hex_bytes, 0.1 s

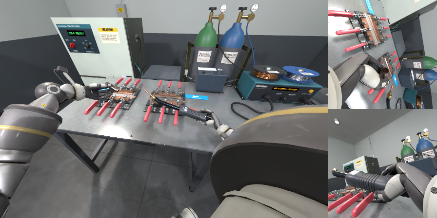R 192 416 432, -85 27 44, 24 -55 80, 34, tips 12 15 104, 18 64 105, 3 60 105, -10 58 102, -23 57 92. L -251 248 463, 90 -2 44, 32 -67 -67, 15, tips 12 -24 104, 17 -50 105, 4 -52 105, -11 -48 102, -23 -48 92. Head -36 40. Camera 541, 0 64 77, 100 0 0

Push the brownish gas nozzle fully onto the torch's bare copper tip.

8717B288583A8637AEC2780080080080080080080080080080080080080080F8008197FE7F680C8277D6FFF800800800800800800800800800800800800800800800800800
